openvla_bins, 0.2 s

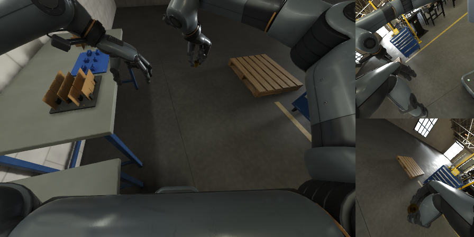R 83 -262 543, 0 57 82, 79 -50 36, 21, tips 16 25 124, 25 63 125, 6 63 124, -14 43 57. L -155 -136 415, -2 58 82, -97 17 -14, 81, tips 17 2 124, 28 -95 125, 6 -96 125, -13 -40 67. Base. Head -2 55. Camera 656, 0 -57 -82

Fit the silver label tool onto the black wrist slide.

128 128 128 128 128 128 17 128 128 128 128 128 128 128 128 128 128 128 128 128 128 128 128 128 128 217 128 128 128 128 128 128 128 128 128 128 128 128 109 128 128 128 128
